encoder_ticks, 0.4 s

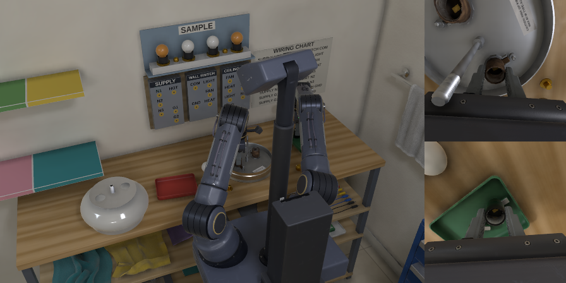R joints 14 61 -25 39 4 74 92, 619 -455 902, 0 0 -100, 88 -47 0, 33. L joints -50 66 -30 70 12 61 100, 501 -97 916, 0 1 -100, -96 29 0, 33. Torso joints 533. Base. Camera -819 460 2042, 77 -26 -58, -34 -94 -3
2205,2739,1765,2494,2090,2885,3097,33,1475,2797,1706,2841,2184,2737,3187,33,533,0,0,2048

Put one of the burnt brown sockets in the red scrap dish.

2205,2739,1765,2495,2090,2885,3097,27,1473,2792,1704,2837,2182,2747,3188,27,533,0,0,2048
